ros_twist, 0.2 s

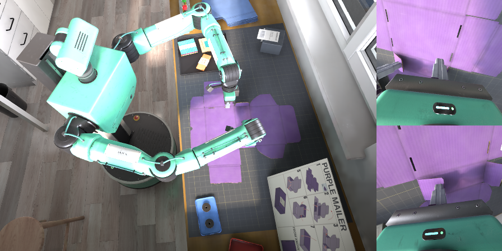R 731 68 45, -11 26 -96, -34 90 28, 0. L 613 185 74, 7 -18 -98, -36 91 -19, 0. Base. Camera 700 -398 1101, -21 37 -90, 94 34 -8

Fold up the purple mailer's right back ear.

right_twist: {linear: {x: -0.135, y: -0.119, z: 0.101}, angular: {x: -0.23, y: -0.11, z: 0.00}}
right_gripper: {position: 0.000}
left_twist: {linear: {x: -0.232, y: -0.087, z: -0.050}, angular: {x: 0.30, y: 0.11, z: 0.00}}
left_gripper: {position: 0.000}
cmd_vel: {linear: {x: 0.000, y: 0.000}, angular: {z: 0.00}}
